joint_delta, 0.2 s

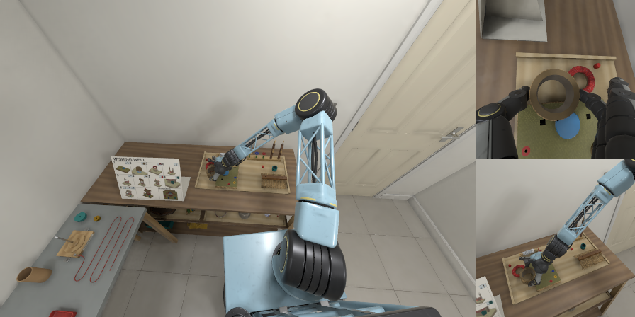R joints 22 67 47 116 45 -16 -38, 673 297 95, 28 49 -82, 95 -28 16, 82, tips 0 -57 176, 30 106 172, 0 49 178, -30 106 172. Torso joints 648. Camera 17 195 995, 64 -7 -76, -10 -99 0

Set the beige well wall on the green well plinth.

R543530542525481406560485t500515499i500502499m500478497r500502499
